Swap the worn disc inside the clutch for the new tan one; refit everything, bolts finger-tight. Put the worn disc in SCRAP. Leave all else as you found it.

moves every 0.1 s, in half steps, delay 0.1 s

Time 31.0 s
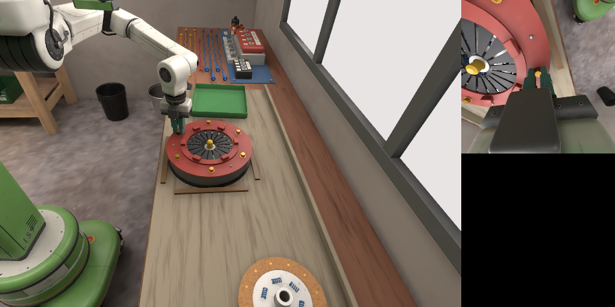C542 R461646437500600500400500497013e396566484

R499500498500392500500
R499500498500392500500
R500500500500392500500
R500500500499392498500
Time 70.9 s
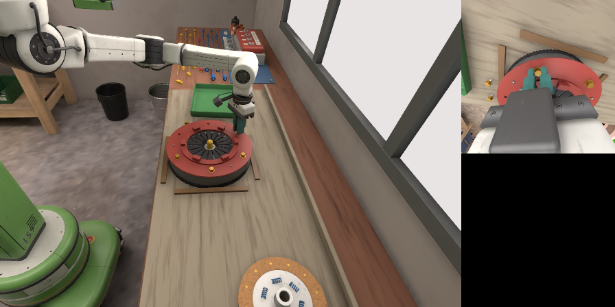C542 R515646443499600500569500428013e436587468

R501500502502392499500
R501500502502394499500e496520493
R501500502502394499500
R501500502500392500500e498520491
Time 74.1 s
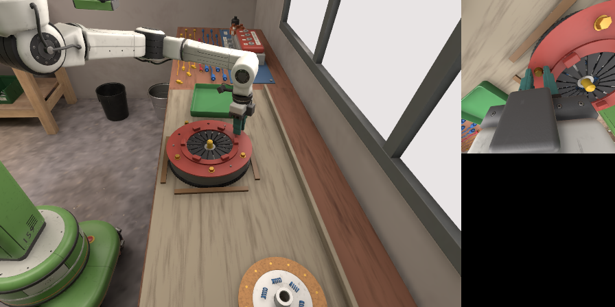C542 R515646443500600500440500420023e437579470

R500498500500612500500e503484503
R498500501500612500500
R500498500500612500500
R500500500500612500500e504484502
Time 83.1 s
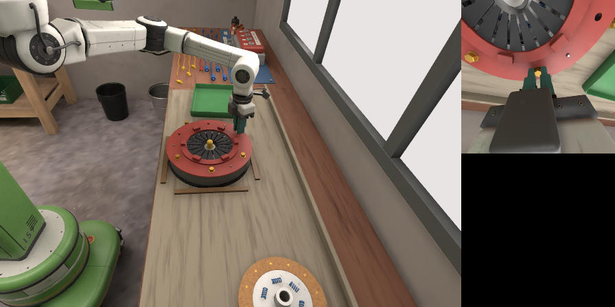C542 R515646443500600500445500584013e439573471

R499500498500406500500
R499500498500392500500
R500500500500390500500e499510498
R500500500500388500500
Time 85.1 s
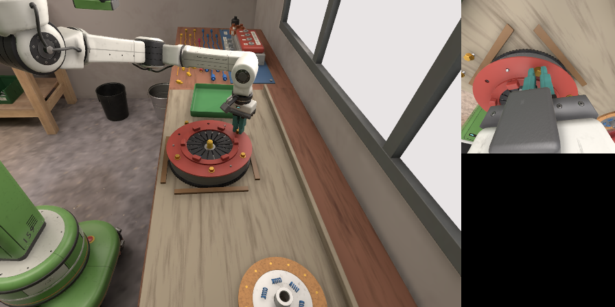C542 R515646443500600500596500472013e436589467

R501500502500388500500e496520493
R501500502502388499500
R500500503502388499500e497524490
R500500503502388499500
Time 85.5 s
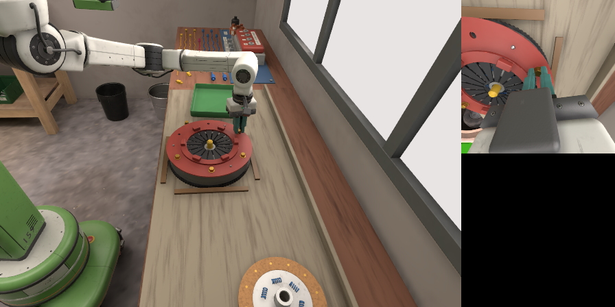C542 R515646443500600500587500550013e436593465

R500500503500406500510e498518491
R498500501500446500500
hold
hold
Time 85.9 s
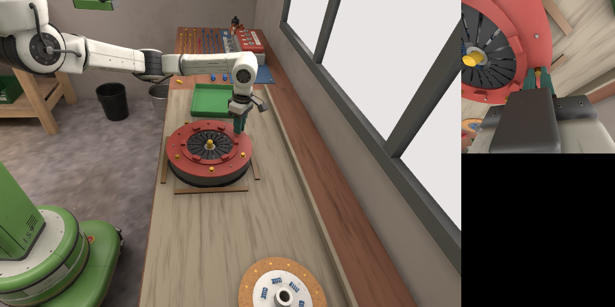C542 R515646443500600500549500587015e435596464

hold
hold
R500498500500516500500
R500498500500558500500
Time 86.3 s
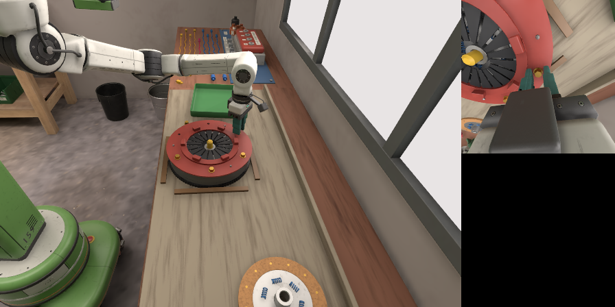C542 R515646443500600500550500587023e435596464

R500500500500594500500e502478512
R500500500500610500500
R500500500500612500500e502474512
R500500500500612500500
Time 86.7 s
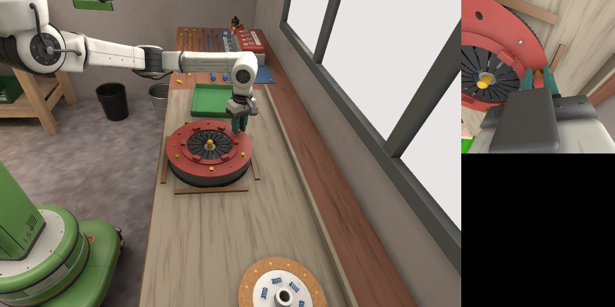C542 R515646443500600500596500529023e436591466

R500498500500612500500e502472512
R499500498500612500500
R500498500500612500500
R499500498500612500500e504478507
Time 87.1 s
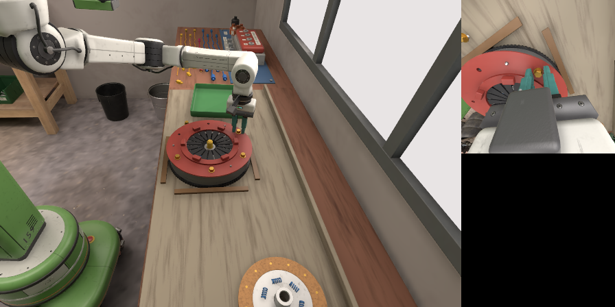C542 R515646443500600500587500451023e436587468

R500498500500612500500
R500500500500612500500
R500500500500610500500
R499500498500610500500e504480505
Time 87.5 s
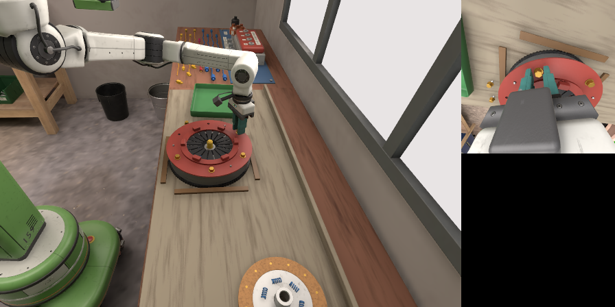C542 R515646443500600500534500406023e436583469

R500498500500612500500
R500498500500612500500
R500500500500612500500e505484503
R500500500500612500500
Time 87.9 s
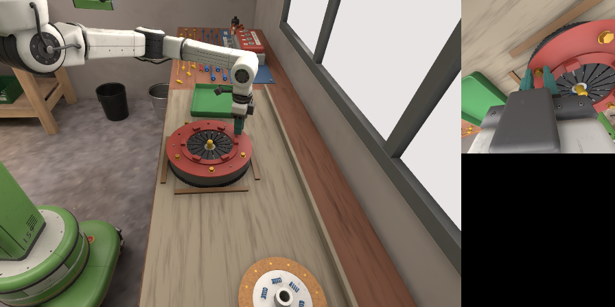C542 R515646443500600500456500410023e437579470

R500498500500612500500
R499500498500612500500e504484502
R499500498500612500500
R500498500500612500500
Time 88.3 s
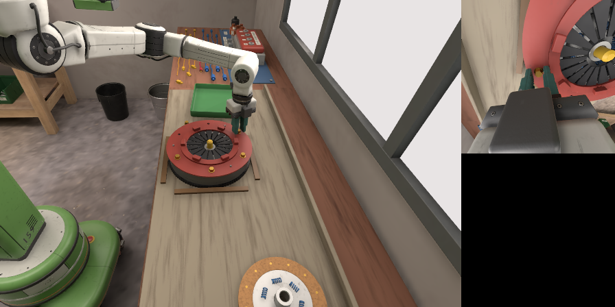C542 R515646443500600500402500479023e438576471

R500500500500612500500e504486502
R500500500500612500500
R498500501500612500500
R498500501500612500500e501490502
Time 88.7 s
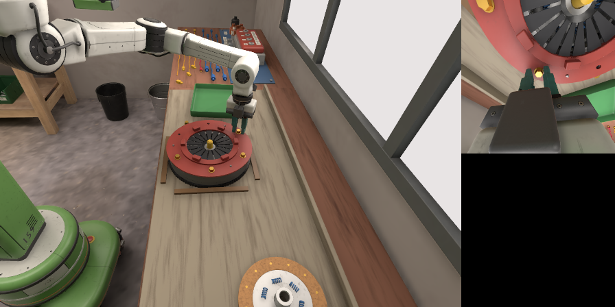C542 R515646443500600500417500556023e439574471

R500498500500594500500
R502498499500554500500
hold
hold
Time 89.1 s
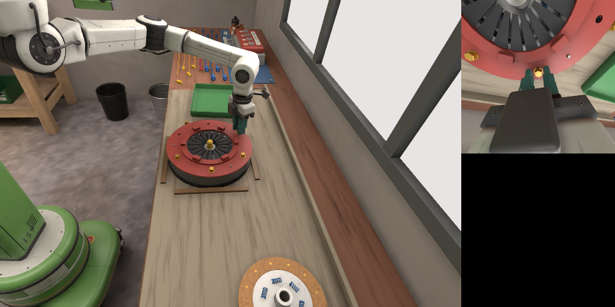C542 R515646443500600500449500586023e439572471

R500500500499500498485
hold
hold
hold
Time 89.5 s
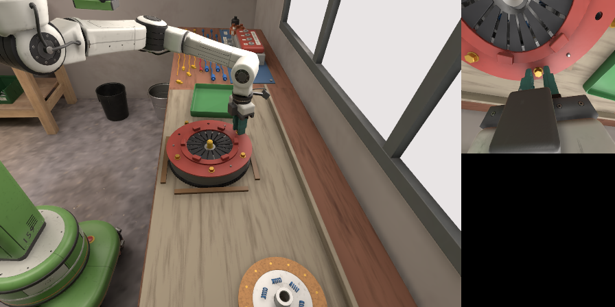C542 R515646443500600500449501586023e439573471

hold
hold
R499498498500496500500
R499498498500464500500
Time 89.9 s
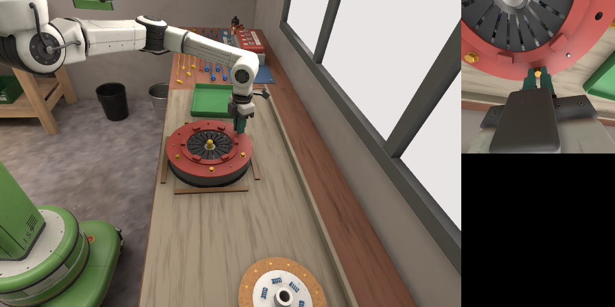C542 R515646443500600500448500586013e439573471

R499498498500424500500e500502500
R499498498500400500500
R499498498500394500500
R499498498500392500500e499510498
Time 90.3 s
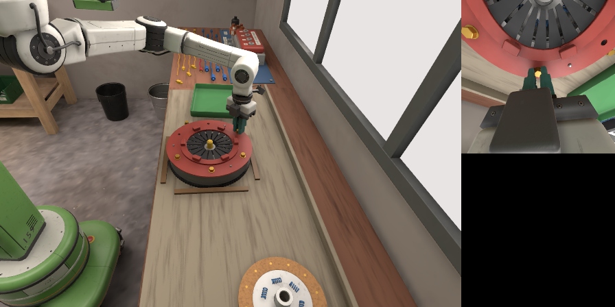C542 R515646443500600500412500547013e438574471

R499498498500392500500
R500498497500392500500
R500498497500392500500e500510497
R502498499500392500500
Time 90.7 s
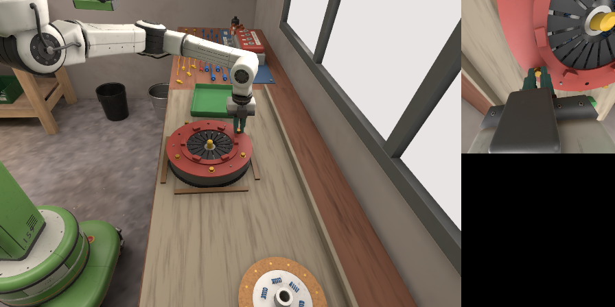C542 R515646443500600500404500472013e438577471

R502498499500392500500e500510497
R502498499499392498500
R502498499499392498500e497514497
R503498497499392498500
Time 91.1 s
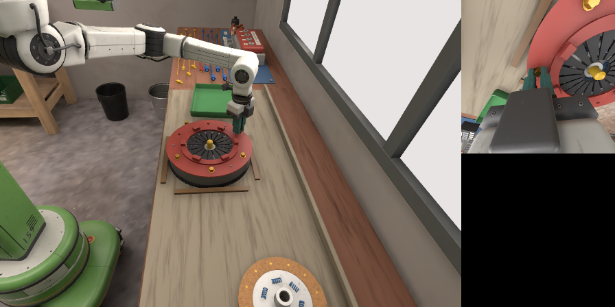C542 R515646443500600500451500413013e437579470

R504498499500394500500e499512496
R503498500499394498500
R503498500500392497500
R503498500502392499500e499516496
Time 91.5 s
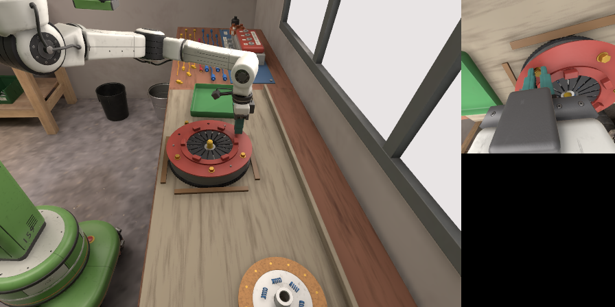C542 R515646443500600500534500406013e436583469

R503498500500392500500
R503496500500392500500e499512496
R503496503502392499500
R503494503502392499500
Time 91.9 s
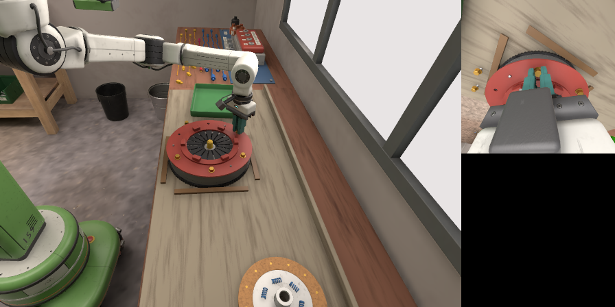C542 R515646443499600500586500448013e436586468

R503494503502396499500e498516494
R501496502502428499500
R501498502502468499500
hold
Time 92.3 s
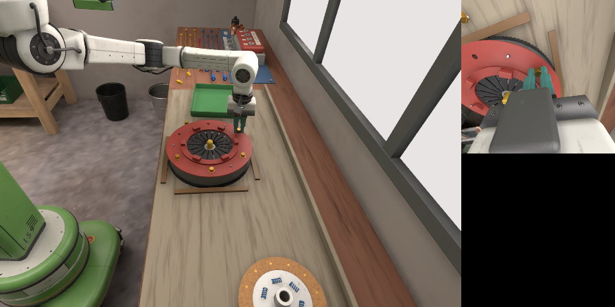C542 R515645443500600500600500507013e436589467

R498498501500500500500
hold
R498494501
R501484502
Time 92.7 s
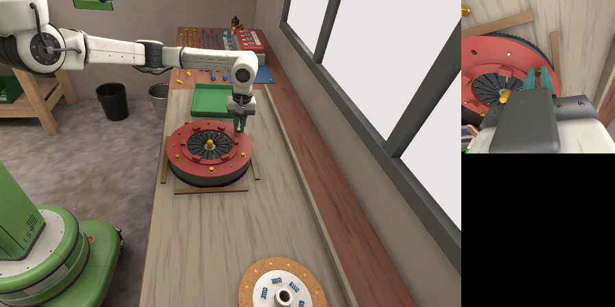C542 R515645443500600500600500507013e436589467

R500472500
R500464500
R502464509500506500500
R506472526500518500500
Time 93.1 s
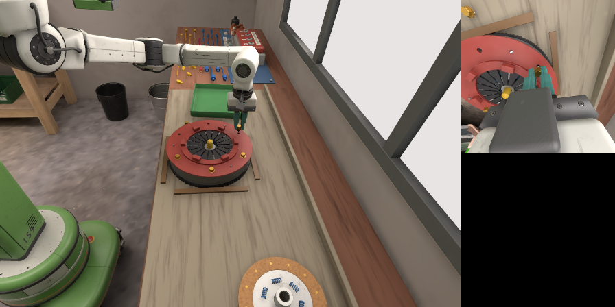C542 R515639444500600500600500506013e436586468

R511482551500536500500
R520494577500554500500e501470510
R521510584500566500500e505474506
R517534564500572500500e504494499
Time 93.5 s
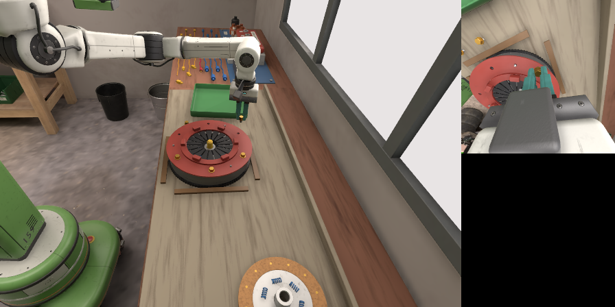C542 R519637457500600500596500471013e437581470

R510556536502568499500e503512495
R504568515502554499500e502524490
R500570503500536500500e501528489
R499568498500518500500e502530487
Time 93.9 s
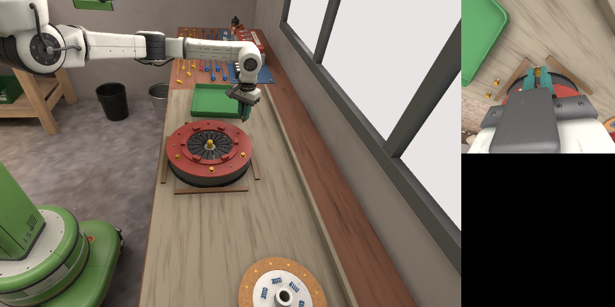C542 R520648462500600500579500438013e438585468

R499558498e501526489
R502538499
R500518500
R500506500
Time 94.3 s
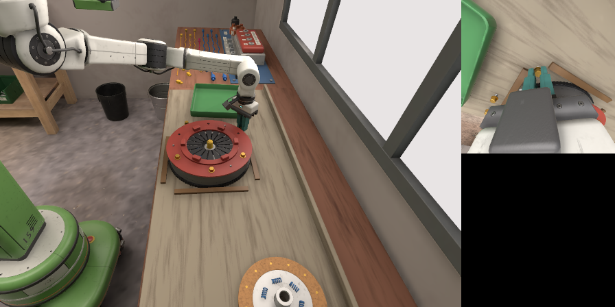C542 R520659462500600500576500435013e438588466

hold
hold
R499500498500500500511
hold
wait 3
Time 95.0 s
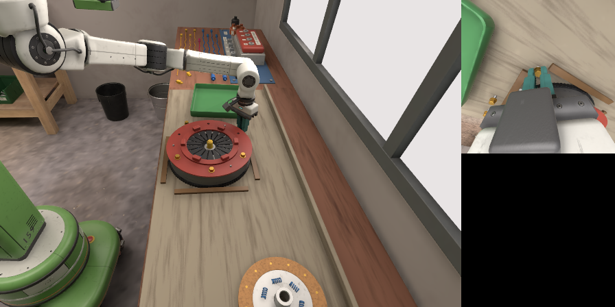C542 R520659462500600500576500435024e438589466

hold
R500496500
R500486500
R500474500500508500500
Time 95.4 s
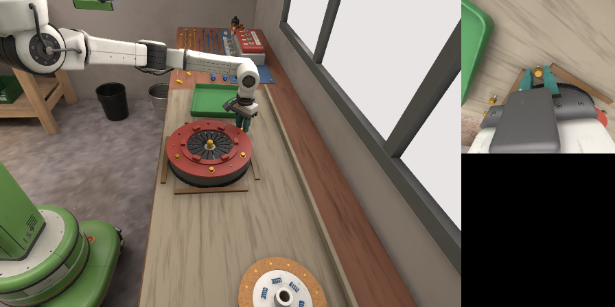C542 R520658462500600500575500434024e438588466

R500464500500528500500
R500456500500554500500
R500450500500580500500e499466514
R499448496500598500500e499462514
